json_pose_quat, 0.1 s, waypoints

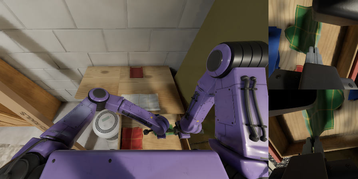R 241 -298 847, -1 -5 -100, 100 0 -1, 10. L 242 -184 847, -1 -25 -97, -100 0 1, 2. Base. Head 0 54. Camera 123 0 1530, 58 0 -81, 0 -100 0
{"right": {"position": [0.241, -0.298, 0.847], "rotation": [0.013, 0.706, 0.708, -0.024], "gripper": 0.010}, "left": {"position": [0.242, -0.184, 0.847], "rotation": [0.091, 0.703, -0.700, 0.085], "gripper": 0.002}, "base": [0.000, 0.000, 0.000], "head": [-0.001, 0.949]}

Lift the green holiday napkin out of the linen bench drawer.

{"right": {"position": [0.275, -0.306, 0.887], "rotation": [0.005, 0.706, 0.707, -0.030], "gripper": 0.005}, "left": {"position": [0.275, -0.193, 0.887], "rotation": [0.098, 0.701, -0.702, 0.076]}, "head": [-0.001, 0.946]}
